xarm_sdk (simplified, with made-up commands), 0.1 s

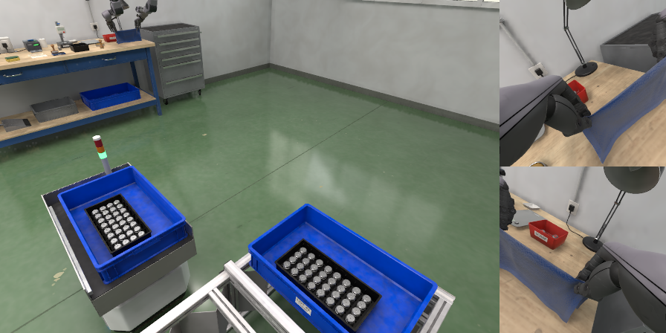R 593 -116 528, 6 27 -96, 97 20 12, 0, tips 15 36 125, 21 51 126, 5 52 126, -11 47 122, -28 48 110. L 592 118 528, 7 -26 -96, -97 20 -12, 1, tips 15 -35 125, 21 -51 126, 5 -51 126, -11 -47 121, -28 -49 109. Base. Camera -3012 1079 1046, 65 -51 -56, -62 -78 0
right.set_servo_cartesian([593.4, -115.5, 528.0, 172.8, -14.4, 103.5])
right.set_gripper_position(3)
right.move_thumb(14.9, 35.7, 125.4)
right.move_index(20.7, 50.6, 125.7)
right.move_middle(5.0, 51.6, 125.7)
right.move_ring(-10.7, 46.9, 121.9)
right.move_little(-28.4, 48.5, 109.5)
left.set_servo_cartesian([591.9, 118.3, 527.9, -172.7, -14.0, -103.2])
left.set_gripper_position(8)
left.move_thumb(15.2, -34.8, 124.8)
left.move_index(20.7, -50.5, 125.7)
left.move_middle(5.0, -50.9, 125.5)
left.move_ring(-10.8, -47.1, 121.2)
left.move_little(-28.4, -48.7, 109.3)
base.move(0.0, 0.0, 0.0)

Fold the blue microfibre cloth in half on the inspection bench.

right.set_servo_cartesian([612.2, -114.7, 551.0, 171.4, -14.3, 103.9])
right.set_gripper_position(0)
right.move_thumb(17.9, 63.0, 114.6)
right.move_index(19.6, 35.0, 119.5)
right.move_middle(5.0, 44.9, 122.2)
right.move_ring(-11.2, 46.6, 121.8)
right.move_little(-28.3, 48.7, 109.5)
left.set_servo_cartesian([610.7, 117.6, 551.9, -171.5, -13.9, -103.5])
left.set_gripper_position(0)
left.move_thumb(18.2, -60.8, 114.2)
left.move_index(19.6, -35.1, 119.2)
left.move_middle(5.0, -44.6, 122.4)
left.move_ring(-10.4, -47.9, 121.2)
left.move_little(-28.2, -48.7, 109.3)
